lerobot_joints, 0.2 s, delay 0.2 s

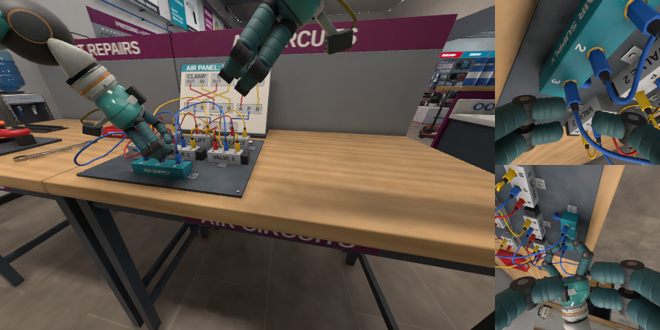R joints 104 61 -80 116 -91 41 82, 463 21 1064, 29 62 -73, -95 8 -30, 20, tips 0 -19 129, 12 18 131, -12 17 131. L joints 81 70 -77 100 -87 41 61, 558 176 929, 36 -46 -81, 92 32 23, 21, tips 0 20 129, 12 -17 130, -12 -19 131. Torso joints 474. Base. Head 0 26. Camera 200 0 1058, 90 0 -43, 0 -100 0
{"right_j1.pos": 103.6, "right_j2.pos": 60.5, "right_j3.pos": -80.5, "right_j4.pos": 116.2, "right_j5.pos": -90.6, "right_j6.pos": 40.9, "right_j7.pos": 81.5, "right_grip.pos": 16, "right_thumb_x.pos": 0.0, "right_thumb_y.pos": -19.1, "right_thumb_z.pos": 129.4, "right_index_x.pos": 11.5, "right_index_y.pos": 18.1, "right_index_z.pos": 130.5, "right_middle_x.pos": -11.5, "right_middle_y.pos": 17.5, "right_middle_z.pos": 130.6, "left_j1.pos": 80.8, "left_j2.pos": 70.2, "left_j3.pos": -77.0, "left_j4.pos": 100.0, "left_j5.pos": -86.6, "left_j6.pos": 41.5, "left_j7.pos": 60.6, "left_grip.pos": 16, "left_thumb_x.pos": 0.0, "left_thumb_y.pos": 20.0, "left_thumb_z.pos": 129.2, "left_index_x.pos": 11.5, "left_index_y.pos": -16.8, "left_index_z.pos": 129.9, "left_middle_x.pos": -11.5, "left_middle_y.pos": -18.7, "left_middle_z.pos": 130.6, "t1.pos": 474.3, "forward.pos": 0.0, "left.pos": 0.0, "turn_left.pos": 0.0, "pan.pos": 0.1, "tilt.pos": 25.8}

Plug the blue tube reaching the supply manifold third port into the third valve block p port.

{"right_j1.pos": 104.3, "right_j2.pos": 71.2, "right_j3.pos": -79.4, "right_j4.pos": 119.1, "right_j5.pos": -74.1, "right_j6.pos": 52.2, "right_j7.pos": 60.3, "right_grip.pos": 16, "right_thumb_x.pos": 0.0, "right_thumb_y.pos": -19.4, "right_thumb_z.pos": 129.4, "right_index_x.pos": 11.5, "right_index_y.pos": 18.3, "right_index_z.pos": 130.6, "right_middle_x.pos": -11.5, "right_middle_y.pos": 17.2, "right_middle_z.pos": 130.7, "left_j1.pos": 84.8, "left_j2.pos": 77.7, "left_j3.pos": -73.0, "left_j4.pos": 104.7, "left_j5.pos": -78.8, "left_j6.pos": 48.9, "left_j7.pos": 57.1, "left_grip.pos": 16, "left_thumb_x.pos": 0.0, "left_thumb_y.pos": 19.9, "left_thumb_z.pos": 129.2, "left_index_x.pos": 11.5, "left_index_y.pos": -17.2, "left_index_z.pos": 130.0, "left_middle_x.pos": -11.5, "left_middle_y.pos": -18.4, "left_middle_z.pos": 130.4, "t1.pos": 474.7, "forward.pos": -0.1, "left.pos": 0.1, "turn_left.pos": 0.0, "pan.pos": 0.0, "tilt.pos": 25.8}
